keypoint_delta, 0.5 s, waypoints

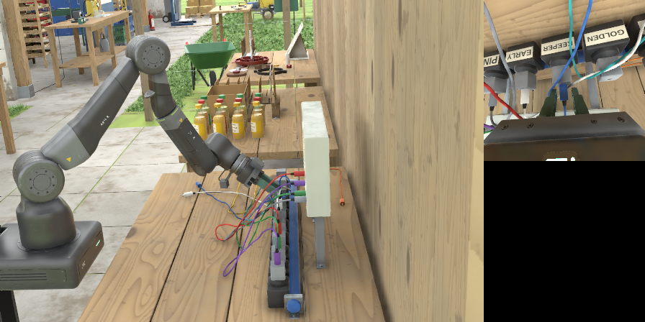R 62 671 1765, 79 58 -20, 25 0 97, 28. Base. Camera 794, -2 31 95, 100 7 0

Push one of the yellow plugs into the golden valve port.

R459470520496502495501499494 B500500500
